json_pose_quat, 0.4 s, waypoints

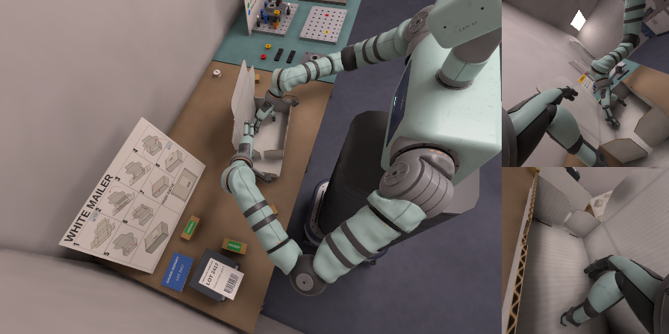R 482 -55 14, 1 1 -100, 60 80 2, 75, tips 13 -4 104, 18 83 105, 3 83 105. L 458 127 159, 14 -47 -87, -24 83 -49, 81, tips 13 31 89, 17 -110 90, 3 -109 91. Base. Camera 228 515 896, 25 -38 -89, -93 -34 -12
{"right": {"position": [0.482, -0.055, 0.014], "rotation": [0.005, 0.317, 0.948, 0.008], "gripper": 0.075, "thumb": [0.013, -0.004, 0.104], "index": [0.018, 0.083, 0.105], "middle": [0.003, 0.083, 0.105]}, "left": {"position": [0.458, 0.127, 0.159], "rotation": [0.038, -0.138, 0.957, -0.253], "gripper": 0.081, "thumb": [0.013, 0.031, 0.089], "index": [0.017, -0.110, 0.090], "middle": [0.003, -0.109, 0.091]}, "base": [0.000, 0.000, 0.000]}

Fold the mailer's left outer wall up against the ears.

{"right": {"position": [0.482, -0.056, 0.004], "rotation": [-0.001, 0.318, 0.948, -0.002], "gripper": 0.080, "thumb": [0.015, -0.005, 0.104], "index": [0.018, 0.082, 0.105], "middle": [0.002, 0.095, 0.105]}, "left": {"position": [0.453, 0.156, 0.122], "rotation": [0.046, -0.135, 0.935, -0.323], "thumb": [0.013, 0.017, 0.099], "index": [0.017, -0.101, 0.097], "middle": [0.003, -0.102, 0.097]}}
